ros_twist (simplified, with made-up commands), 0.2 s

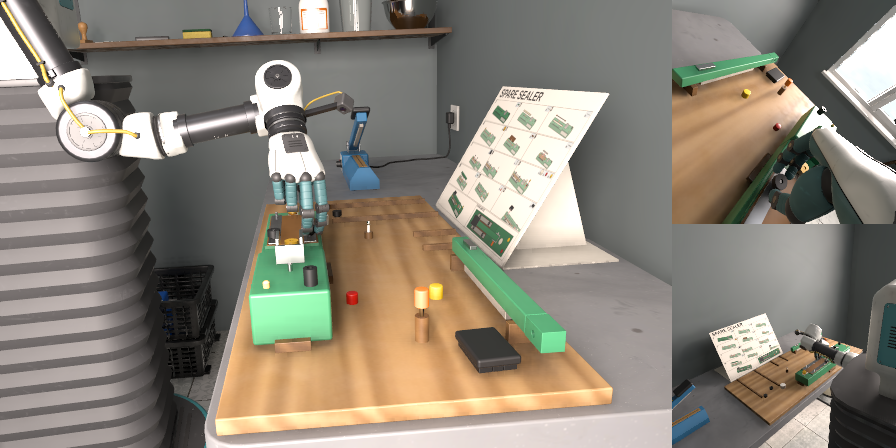R 462 -354 94, 0 1 -100, 10 -99 -1, 19, tips 15 29 124, 24 61 125, 4 63 124, -10 42 57, -22 42 51. Base. Camera 377 -1151 315, 15 95 -27, 99 -17 -5

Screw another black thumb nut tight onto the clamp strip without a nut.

twist: {linear: {x: -0.003, y: -0.001, z: 0.007}, angular: {x: -0.01, y: -0.03, z: 2.08}}
gripper: {position: 0.026}
thumb: {thumb_x: 0.003, thumb_y: 0.006, thumb_z: 0.004}
index: {index_x: -0.004, index_y: -0.002, index_z: 0.005}
middle: {middle_x: 0.004, middle_y: -0.004, middle_z: 0.006}
ring: {ring_x: 0.000, ring_y: -0.002, ring_z: 0.018}
little: {little_x: 0.001, little_y: -0.002, little_z: 0.022}
cmd_vel: {linear: {x: 0.000, y: 0.000}, angular: {z: 0.00}}
